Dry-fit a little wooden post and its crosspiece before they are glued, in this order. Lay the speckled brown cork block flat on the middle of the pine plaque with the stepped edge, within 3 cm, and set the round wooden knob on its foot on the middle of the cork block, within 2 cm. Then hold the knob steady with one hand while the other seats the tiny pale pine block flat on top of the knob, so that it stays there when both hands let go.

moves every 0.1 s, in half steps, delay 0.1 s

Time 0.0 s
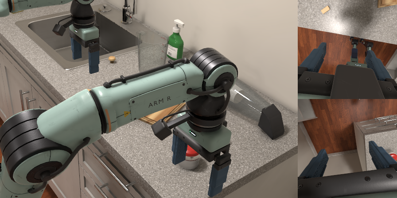C534 R534641397500600500440500580094e468600366 L462655526500600500560500420094e398604487

hold
R500492500 L501492501
R501478501e501480501 L503476503e501478501
R503458503501500499500e501458501 L504456501501500499500e500454503
R507442504e501440501 L506440503e499434504
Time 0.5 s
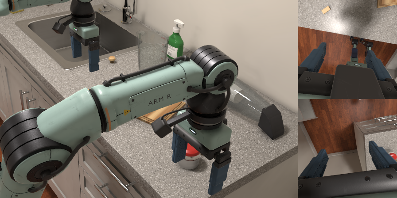C534 R534638396500600500440500580094e468597366 L462651526500600500560500420094e399601487

R507442504e500436500 L507442504e497430503
R503450503e499440499 L503452503e496432504
R496466499499500501500e494446497 L496468499e494438503
R493484496 L491486494499500501500
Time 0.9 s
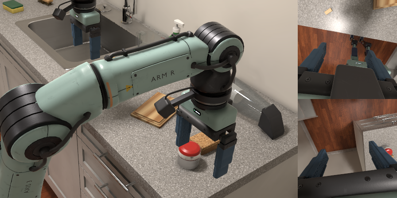C534 R535628397501600501440500580094e468587366 L463642527501600501560500420094e398589488

R496498496
hold
hold
hold
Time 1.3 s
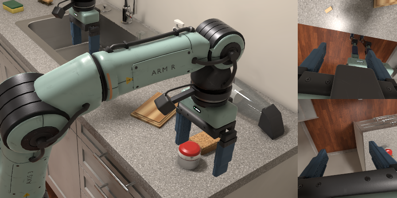C534 R534628396500600500440500580094e467585366 L461642526500600500560500420094e397587488

hold
R510514530501500499500
R515530554503500497500
R518546579504500496500
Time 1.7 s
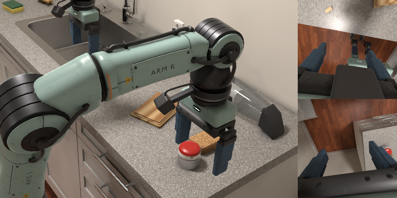C534 R535630400501600501440500580094e469585367 L462642526500600500560500420094e398587488

R524554596504500493500
R528558609504500493500
R529560613506500491500 L501500501
R527562613507500493500
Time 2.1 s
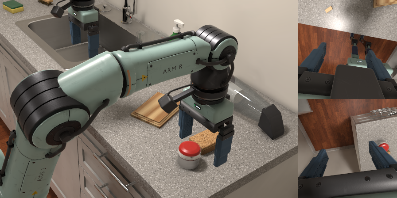C534 R540640418504600503440500580094e476586372 L462642526500600500560500420094e398587488

R526562610507500493497
R526562610507500493500
R528560611506500491500
R528560611506500491500
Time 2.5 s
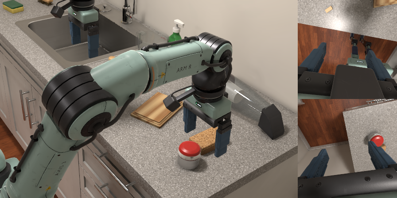C534 R544651437509599506440500580091e486589381 L462642526500600500560500420094e397587488

R526560610506500491500
R526562610508500491500
R526562610508500491500
R528562611507500493500
